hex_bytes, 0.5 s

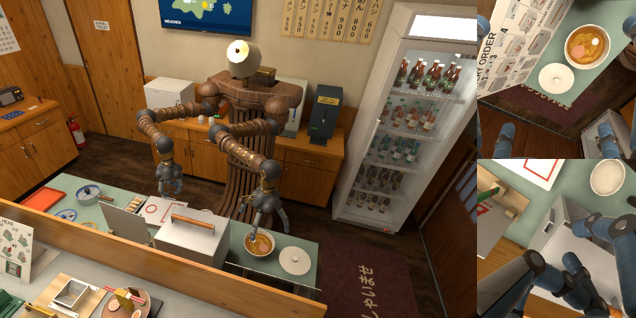R -319 942 980, 0 100 0, 87 0 -48, 0, tips 0 34 122, 40 0 179, 0 25 179, -40 0 179. L 140 891 750, 0 100 0, -87 0 48, 195, tips 0 110 179, 110 0 179, 0 -110 179, -110 0 179. Base. Camera 1319, 2 60 80, 100 -3 0

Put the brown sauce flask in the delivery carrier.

80380D7FE800800800FFF8008008008008008008008008008008008007FD7F380380080080000080080080080080080080080080080080080053BEA65A1
